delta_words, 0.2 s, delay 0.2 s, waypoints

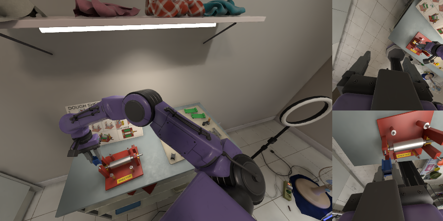R -343 536 247, 10 97 -24, 92 0 39, 25. L -559 243 83, 0 100 0, 74 0 67, 94. Base. Head -42 42. Camera 718, 0 67 74, 100 0 0

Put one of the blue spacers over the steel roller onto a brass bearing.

R down 9 away 2 tipaway 0 close 10 L right 1 B500500500 E500500
